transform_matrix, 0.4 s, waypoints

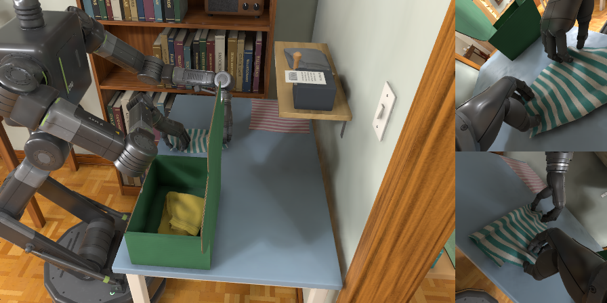R 339 119 774, 2 0 -100, 99 17 2, 27, tips 16 29 123, 21 70 125, 4 73 125, -12 69 122, -28 71 109. L 500 166 776, 1 -1 -100, 9 100 -1, 41, tips 15 -18 124, 21 -74 125, 4 -74 125, -13 -68 122, -28 -71 110. Base. Camera 526 -984 1623, 1 78 -62, 100 0 1
right matrix: -0.166 0.986 0.016 0.339 0.986 0.166 0.001 0.119 -0.002 0.016 -1.000 0.774; gripper: 0.027; thumb: 0.016 0.029 0.123; index: 0.021 0.070 0.125; middle: 0.004 0.073 0.125; ring: -0.012 0.069 0.122; little: -0.028 0.071 0.109
left matrix: -0.996 0.085 0.007 0.500 0.085 0.996 -0.008 0.166 -0.008 -0.007 -1.000 0.776; gripper: 0.041; thumb: 0.015 -0.018 0.124; index: 0.021 -0.074 0.125; middle: 0.004 -0.074 0.125; ring: -0.013 -0.068 0.122; little: -0.028 -0.071 0.110
base: 0.000 0.000 0.000

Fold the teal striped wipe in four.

right matrix: -0.167 0.986 0.016 0.339 0.986 0.167 0.001 0.119 -0.002 0.016 -1.000 0.774; gripper: 0.036; thumb: 0.015 0.021 0.124; index: 0.021 0.073 0.125; ring: -0.012 0.073 0.122; little: -0.028 0.075 0.109
left matrix: -0.996 0.086 0.007 0.500 0.086 0.996 -0.007 0.166 -0.007 -0.007 -1.000 0.774; gripper: 0.040; thumb: 0.015 -0.019 0.124; middle: 0.004 -0.073 0.125; ring: -0.013 -0.069 0.122
